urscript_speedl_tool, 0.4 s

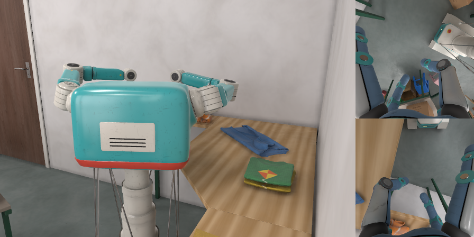R 5 428 1543, 1 100 -1, -65 1 76, 35, tips 0 -24 124, 97 0 108, 0 24 123, -96 0 108. L -261 427 1578, 0 100 0, 91 0 -41, 35, tips 0 24 124, 96 0 108, 0 -24 123, -95 0 109. Base. Camera 564, 0 28 96, 100 0 0

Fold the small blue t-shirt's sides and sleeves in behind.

speedl(in_tool([-0.001, 0.001, 0.000, 0.00, 0.00, 0.00]), a=5) # right
rq_move(185) # right
set_thumb([0.000, 0.000, 0.000]) # right
set_index([0.000, 0.000, 0.000]) # right
set_middle([0.000, 0.000, 0.000]) # right
set_ring([0.000, 0.000, 0.000]) # right
speedl(in_tool([0.001, 0.000, 0.000, 0.00, 0.00, 0.00]), a=5) # left
rq_move(186) # left
set_thumb([0.000, 0.000, 0.000]) # left
set_index([0.000, 0.000, 0.000]) # left
set_middle([0.000, 0.000, 0.000]) # left
set_ring([0.000, 0.000, 0.000]) # left
set_base([0.000, 0.002, -0.040])
